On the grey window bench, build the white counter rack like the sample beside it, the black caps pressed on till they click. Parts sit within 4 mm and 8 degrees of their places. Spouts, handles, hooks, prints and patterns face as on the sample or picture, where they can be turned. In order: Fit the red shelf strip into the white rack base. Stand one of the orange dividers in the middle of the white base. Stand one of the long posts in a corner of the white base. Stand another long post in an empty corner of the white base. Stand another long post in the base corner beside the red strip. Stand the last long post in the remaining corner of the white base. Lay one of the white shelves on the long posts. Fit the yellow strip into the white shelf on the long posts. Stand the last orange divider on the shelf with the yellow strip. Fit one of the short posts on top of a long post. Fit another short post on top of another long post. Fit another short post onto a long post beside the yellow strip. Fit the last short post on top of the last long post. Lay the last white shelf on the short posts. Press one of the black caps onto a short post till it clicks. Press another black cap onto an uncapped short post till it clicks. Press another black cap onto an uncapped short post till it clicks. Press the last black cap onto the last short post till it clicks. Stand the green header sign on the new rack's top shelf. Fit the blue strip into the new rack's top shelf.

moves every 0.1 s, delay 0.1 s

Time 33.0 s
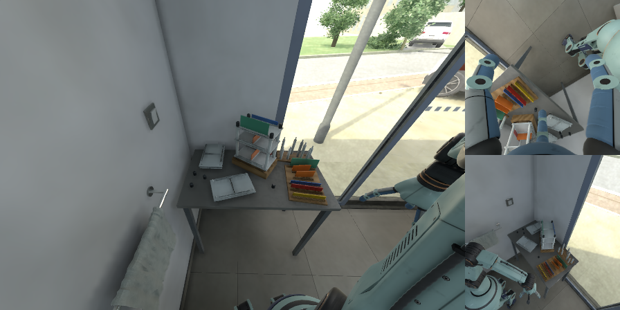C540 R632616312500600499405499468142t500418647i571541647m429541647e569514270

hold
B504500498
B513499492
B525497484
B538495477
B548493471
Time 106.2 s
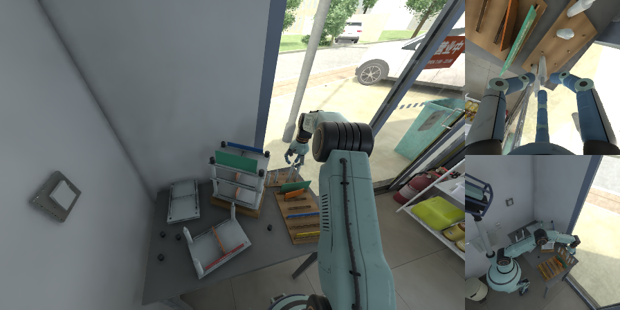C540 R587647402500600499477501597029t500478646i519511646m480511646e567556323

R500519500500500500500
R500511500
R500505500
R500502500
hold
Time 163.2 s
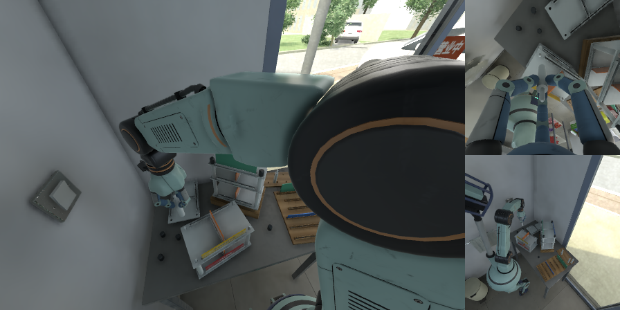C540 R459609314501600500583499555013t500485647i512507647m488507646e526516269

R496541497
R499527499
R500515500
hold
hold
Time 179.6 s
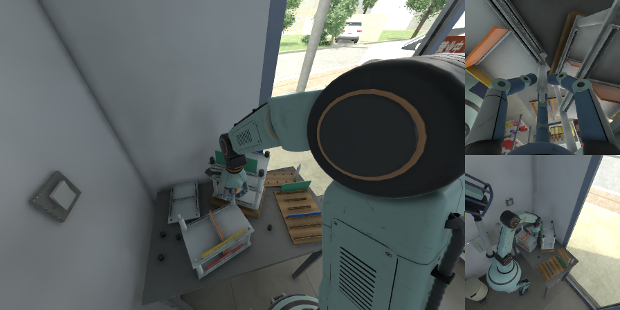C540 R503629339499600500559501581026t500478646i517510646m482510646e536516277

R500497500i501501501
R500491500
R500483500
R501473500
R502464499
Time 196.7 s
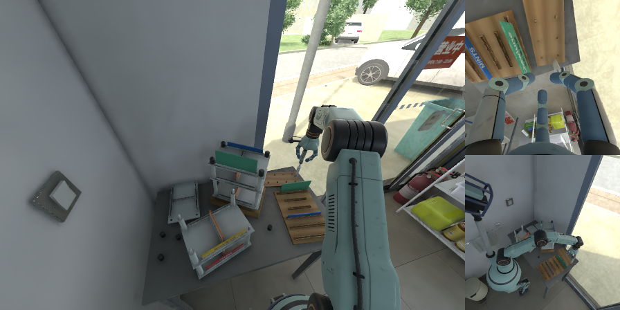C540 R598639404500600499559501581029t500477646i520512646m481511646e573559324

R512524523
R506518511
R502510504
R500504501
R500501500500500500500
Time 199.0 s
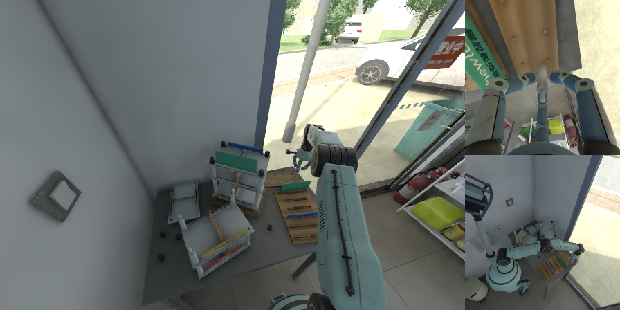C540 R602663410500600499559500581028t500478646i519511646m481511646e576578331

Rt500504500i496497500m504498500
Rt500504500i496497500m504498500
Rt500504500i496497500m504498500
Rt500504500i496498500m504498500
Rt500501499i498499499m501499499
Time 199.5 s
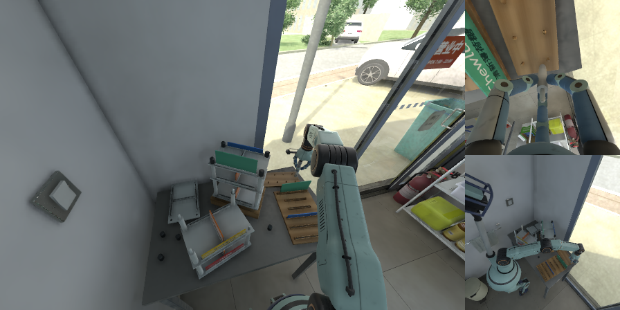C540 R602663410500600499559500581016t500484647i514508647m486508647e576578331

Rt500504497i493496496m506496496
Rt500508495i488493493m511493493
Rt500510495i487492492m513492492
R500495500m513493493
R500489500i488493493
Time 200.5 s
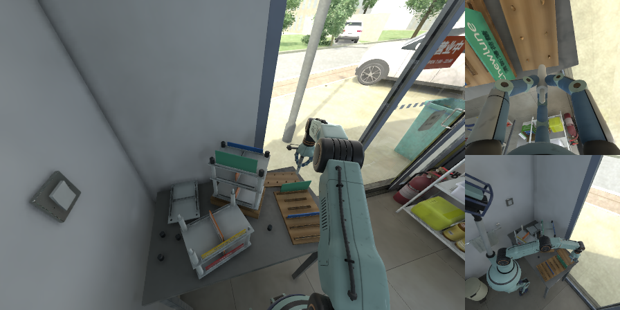C540 R599651406500600500559500581013t500485645i512506646m487507646e573562325

R475475460
R474479457
R474482457
R474483456
R473485456
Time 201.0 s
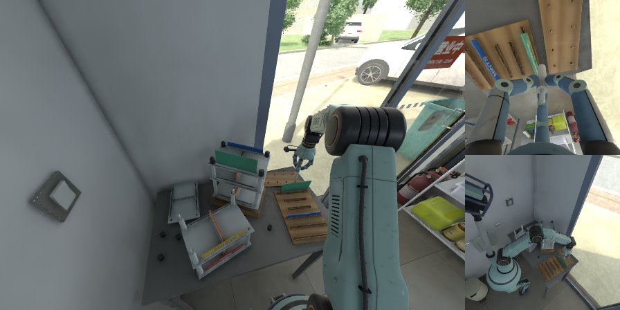C540 R586639384501600500559499581013t500485645i512506646m487507646e563535308

R473486456
R473486457
R472486456
R472487457
R471487457
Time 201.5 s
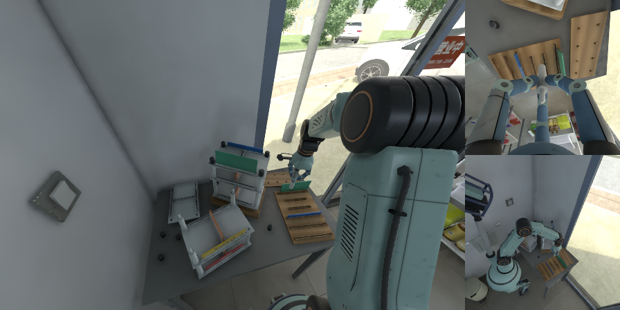C540 R571632359501600500559499581013t500485645i512506646m487507646e554520287

R470487458
R469487459
R467487460
R465487462
R463487465
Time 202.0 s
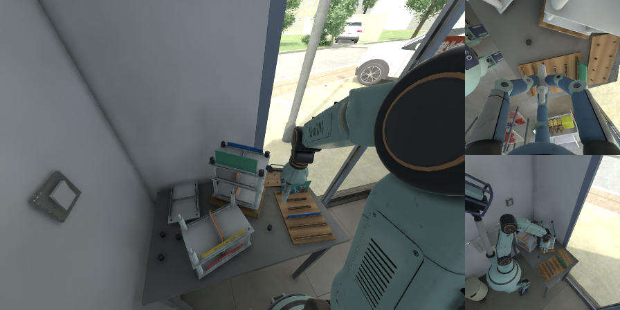C540 R554625337501600500559499581013t500485645i512506646m487507646e548511264

R460488467
R458490470
R456492473
R454494474
R457498478
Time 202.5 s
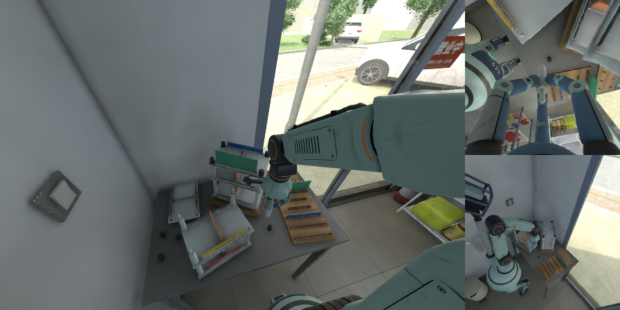C540 R532619320501600500559499581013t500485645i512506646m487507646e549509249

R464503482
R477507490
R488509496
R495506499
R499502500
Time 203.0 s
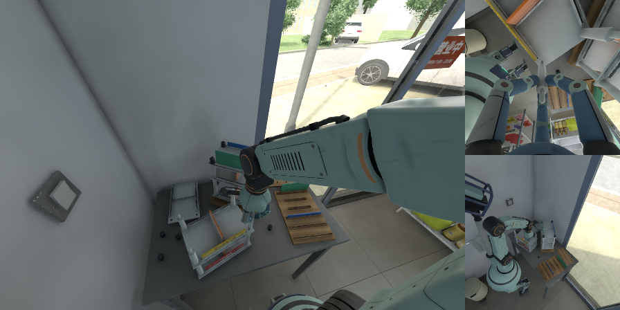C540 R518622313501600500559499581013t500485645i512506646m487507646e550509250

hold
R500500500
Rt500510495i487493492m513492492
R500503501501500500500t500515493i482489488m519488488
R500507502i481489487m519488487
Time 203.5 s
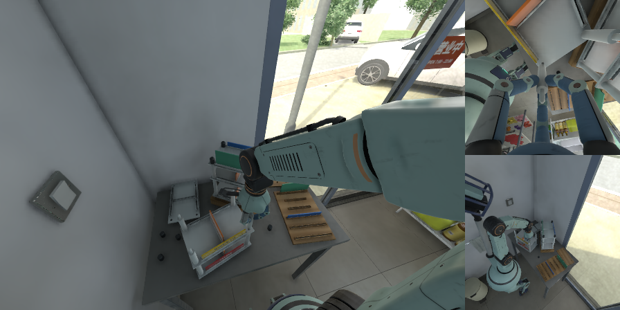C540 R518623313501600500559499581012t500485645i512506646m487507646e550509251

R500508501t500515492
R500508500500500499500
R500509500t500515492i481489488
R500510500m519488487
R500511500
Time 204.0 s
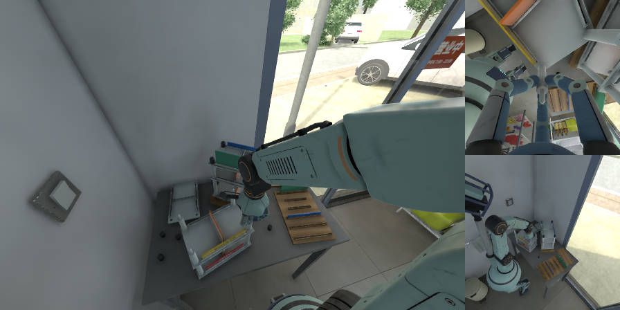C540 R518627313501600501559499581012t500486645i512506645m488507645e548509254

R500513500
R500511500
R500508500
Ri481489488m519489488
R500508500500500500500
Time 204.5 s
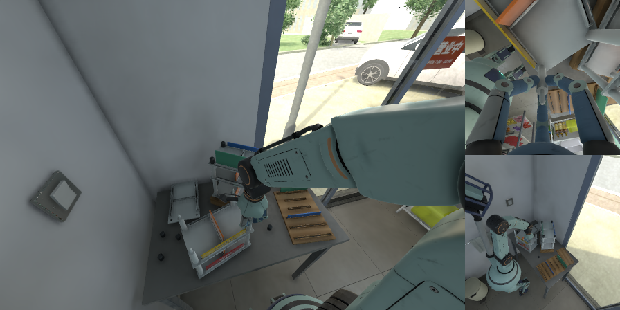C540 R518630314501600501559499581011t500486645i511506645m488507645e547510256

R500505500
R500503500
R500502500
hold
hold
R500500500
hold
hold
hold
R500500500
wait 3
Rt500512494i484491490m516491491
R500501500t500505498i494496497m506496497
R500502500t500499500i501500500m499500500
R500503500t500497500i503501500m498501500
Rt500495500i504502500m496502500
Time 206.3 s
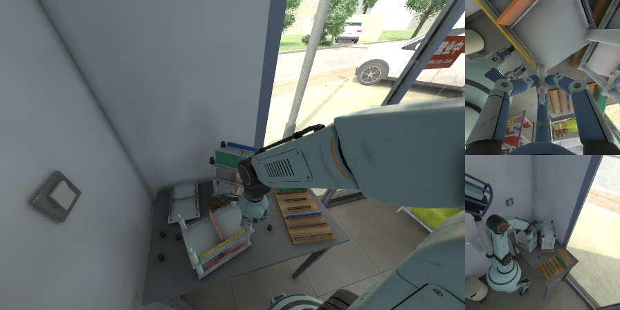C540 R518629313501600501559499581015t500484646i513507646m486508646e547510256

Ri503502500
Rt500498500
Rt500499500i503502500m498502500
R500499500t500498501i503502501m498502501
R500494500i503502501
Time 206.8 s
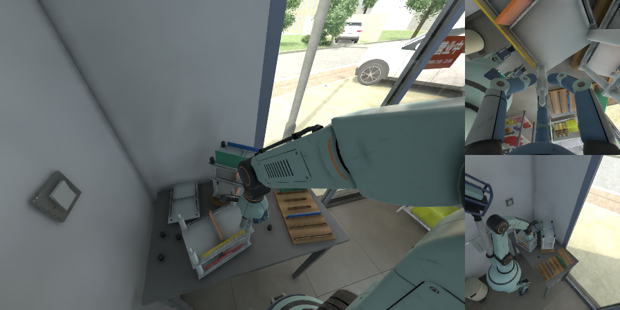C540 R518630313501600501559499581024t500480646i517509646m483510646e547510256

R500487500m498501501
R500478500t500499500
R499471501i501501500
R495465504500499500500
R490463508
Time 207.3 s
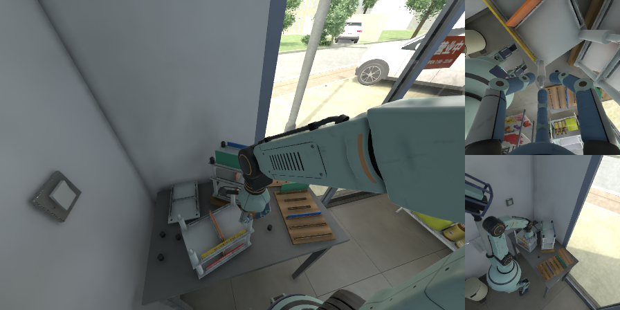C540 R517617314501600501559498581028t500478646i519511647m481511647e551509248

R484471514499497500500
R477483519499496500500
R469499523500493500500
R464510526500490500500
R462518526500488500500
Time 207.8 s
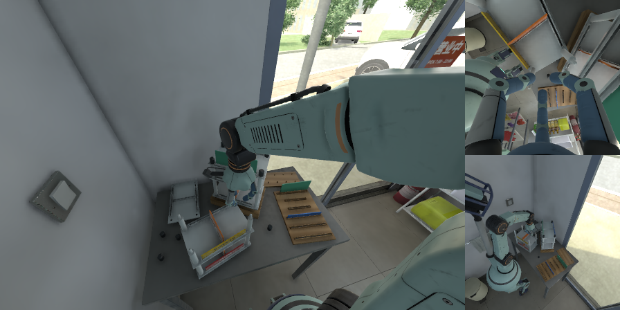C540 R504610324502600500550499587029t500478646i520511647m481511647e545510259

R461524524500486500500
R461527522500485501500
R461528521500485501500
R461529520501485501500
R460529520501485501500
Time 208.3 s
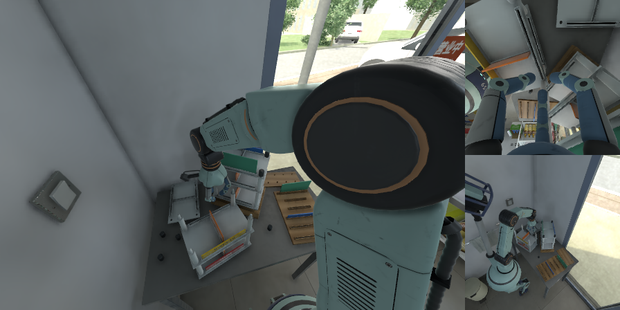C540 R482624337502600500524499597029t500478646i520511647m481511647e529519279

R460528519500485501500
R461528518500485501500
R460529518500485501500
R460529518500485501500
R460530518501486501500
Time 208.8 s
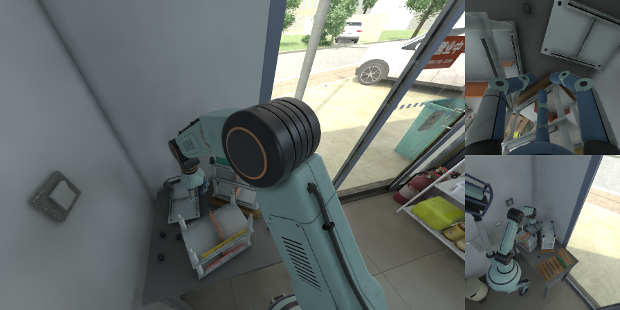C540 R460639347501600499496501600029t500478646i520511647m481511647e511534293

R462531517501487501500
R465534516500489501500
R469537515500492501500
R477540512501495500500
R485540509
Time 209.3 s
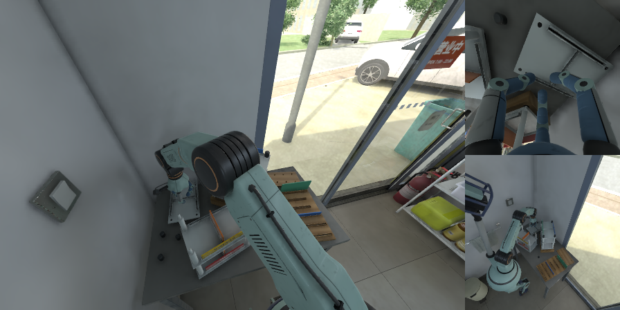C540 R443659355502600500478501598029t500478646i520511647m481511647e497555303

R492531505501499501500
R497520502
R500509500
hold
R500500500
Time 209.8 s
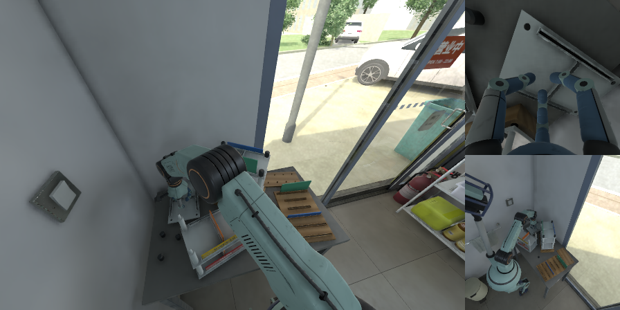C540 R440668357501600500477500597029t500478646i520511647m481511647e494562305

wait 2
Rt500492503i506504503m493504503
Rt500474506i522513505m478513505
Rt500456504i539523503m460523503
Rt500450498i544525498m456525498
Rt500464494i533519495m467519495
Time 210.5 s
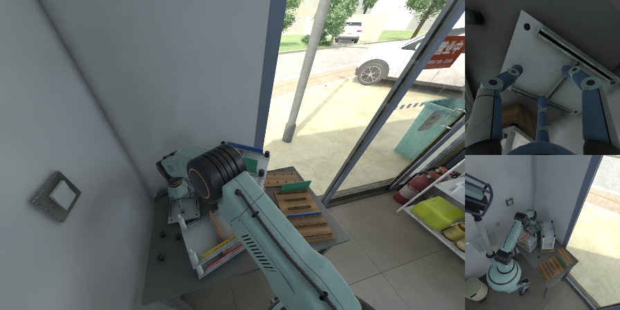C540 R440668357501600500477500597108t500437652i553531652m447531652e494562305

hold
hold
hold
hold
R499501503t500503501i497499500m502499500
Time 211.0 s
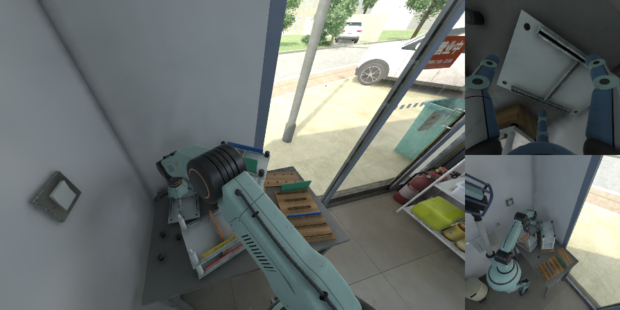C540 R440668357501600500477500597142t500418646i571541647m430541647e494562305

R499502506t500515501i490494500m510494500
R499502507t500513500
R498501507t500510499i491495499m509495499
R498501506t500505499i492495499m508495499
R499502506499500500500t500504500i491495500m509495500
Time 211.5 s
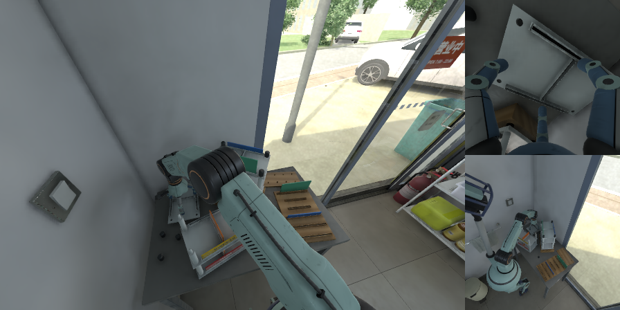C540 R439669360501600500477500597118t500433647i558533647m442533647e493565307

R499502507t500505500i490494500m510494500
R499502507t500506500i490494500m510494500
R498502506t500507500i490494500m510494500
R498501507t500508500i490494500m510494500
R498501507t500508500i490494497m510494497
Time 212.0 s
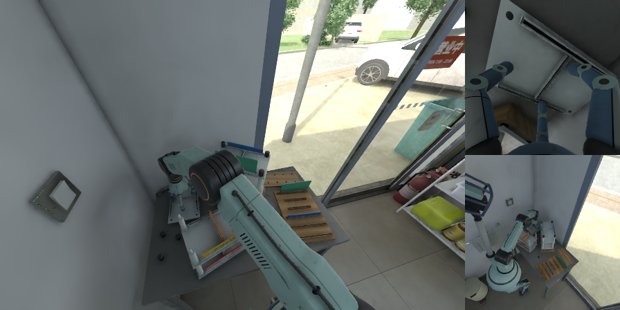C540 R439670364501600500477501597089t500442647i544525647m456525647e493569309

R498502507t500508500i490494493m510494493
R498502506t500508500i490494490m510494490
R499501506t500508500i489494489m511494489
R499501507t500512494i490494492m510494492
R499502506t500512490i491495495m509495495
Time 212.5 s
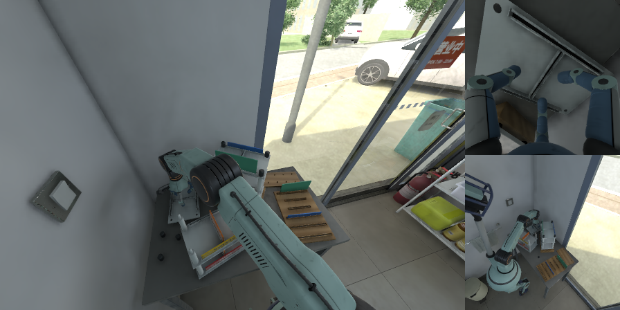C540 R438671367501600499477501597055t500456646i527515634m473515634e492573311

R499504504t500512488i493496498m507496498
R499507502t500512491
R500512501t500509495
R500516500t500507498
R500514500t500505499
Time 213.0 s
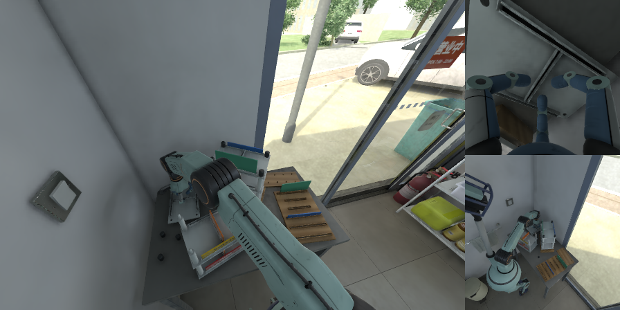C540 R438675369501600499477501597034t500472633i520512632m480512632e492577311

R500509499t500495503i499499500m501499500
R500504500t500500499i494497497m506497497
Rt500503499i500500501m501500500
Rt500505499i501501501m499501501
R500500500
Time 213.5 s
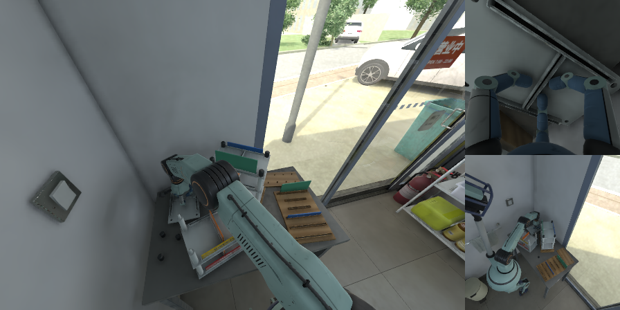C540 R438678369501600499477501597028t500476632i518511632m482511632e491579312

Rt500505500i496498500m503498501
hold
Rt500504500
Rt500504500i496498500m504497500
Rt500504500i496498500m504498500
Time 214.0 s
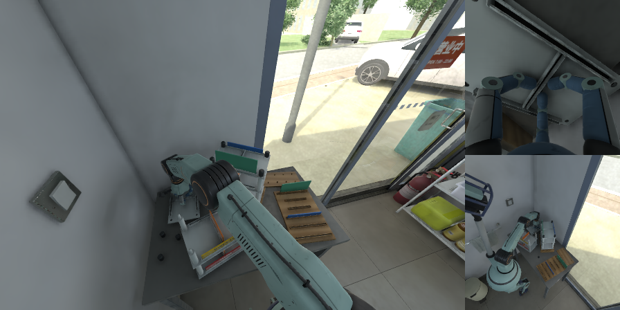C540 R438678369501600500477501597019t500482632i515509632m485509633e491579312

Rt500504500i496498500m504498500
Rt500498500i496497500m505498500
Ri496497500m505497500
Ri496497500
Ri500499500m505497500
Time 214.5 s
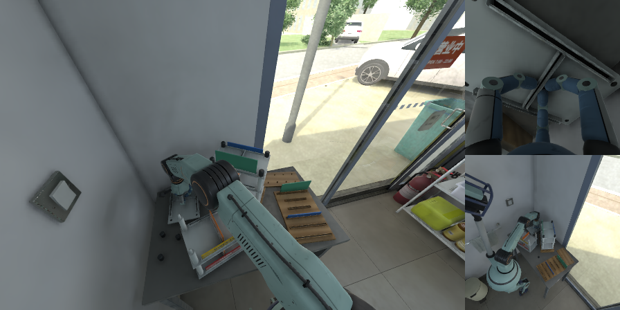C540 R438678369501600500477501597012t500481633i510506633m491506633e491579312

Rm505497500
Rm505497500
Rt500505498i494497496m504497496
Rt500512493i485492489m512492488
Rt500518488i479488480m518488479
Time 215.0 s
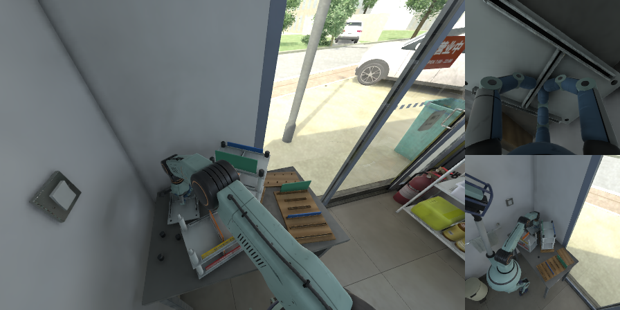C540 R438678368501600500477501597007t500482632i507505631m495505632e491579312

Rt500519487i479488479m520487477
Rt500519487i479487479
R500497500m520486478
R500494500
R500490500
R500488500
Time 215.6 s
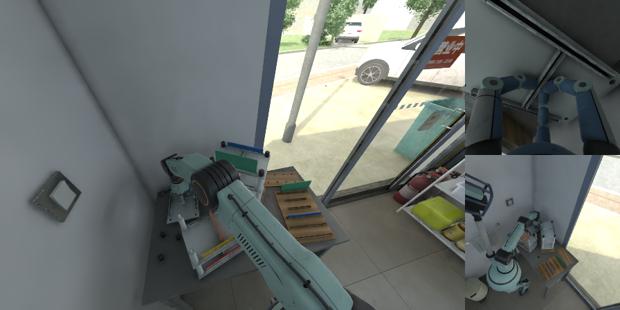C540 R438676368501600500477500597005t500483632i506505632m496505632e492578312

R500483500
R500477499
R500466499
R499458498
R499454496500501500500
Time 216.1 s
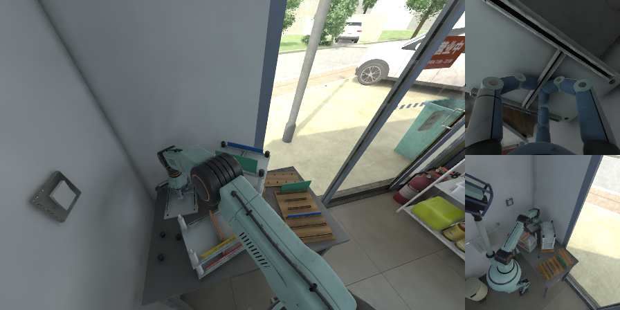C540 R438661368501600500477500597005t500483632i506505632m496505632e493569309

R499455494500502499500
R500454492500504499500
R500455490500508500500
R501457487500513500500
R502458483500516500500
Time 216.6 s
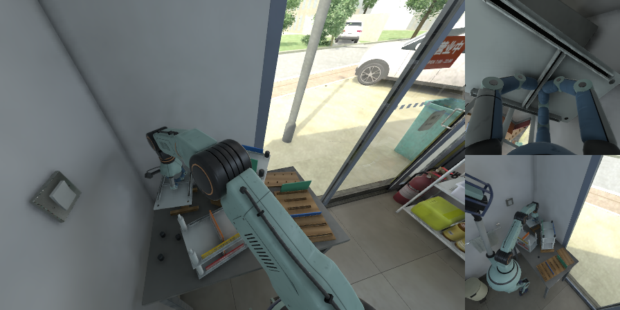C540 R438639364501600500487500599005t500483632i506505632m496505632e496558305

R505460478500519500500
R508463475500521500500
R512467471500522500500
R516470468500522500500
R520475466499522500500
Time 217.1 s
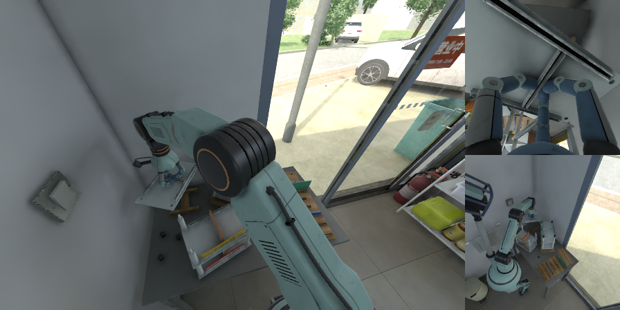C540 R443618348501600501529499596005t500483632i506505632m496505632e505536291

R523480465499522500500
R526485465500522499500
R529488466500522499500
R532491468500522500500
R535493469499522500500
